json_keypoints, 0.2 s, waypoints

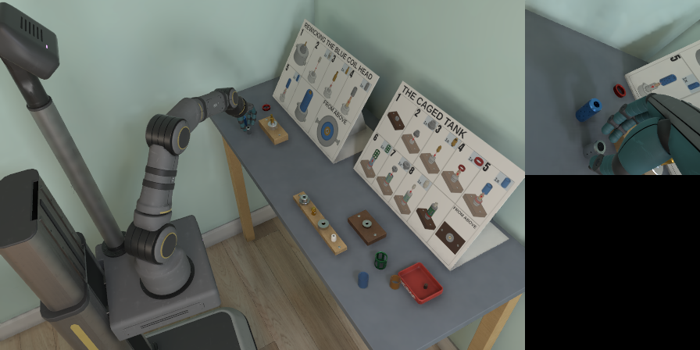R 433 439 857, 0 0 -100, 74 68 0, 26, tips 13 20 105, 20 59 106, 6 59 106. Base. Camera 192 -771 1852, 15 69 -71, 94 -32 -10
{"arm": {"points": [432.4, 438.5, 977.1, 416.0, 423.2, 857.0, 449.8, 454.3, 857.2], "thumb": [12.9, 20.0, 104.9], "index": [20.0, 58.6, 105.6], "middle": [5.7, 58.6, 105.8]}, "base": [0.0, 0.0, 0.000]}

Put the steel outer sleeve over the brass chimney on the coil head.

{"arm": {"points": [433.4, 438.2, 962.4, 420.7, 427.6, 842.4, 445.2, 449.9, 842.4], "thumb": [12.9, 27.2, 104.9], "index": [20.0, 53.4, 105.5], "middle": [5.7, 53.4, 105.8]}, "base": [0.1, -0.2, 0.001]}
